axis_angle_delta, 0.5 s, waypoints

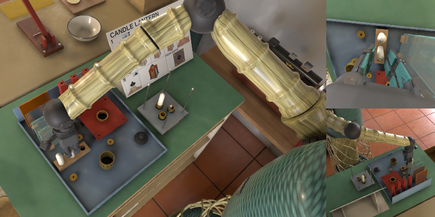R 724 181 104, -1 0 -100, 93 -38 -1, 35. Base. Camera 356 394 1056, 19 -50 -85, -79 -59 17

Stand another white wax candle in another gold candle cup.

position: 0.0 0.0 -2.3; rotation: 0.17 -0.98 0.10 0.2
base: 0.0 0.0 0.0
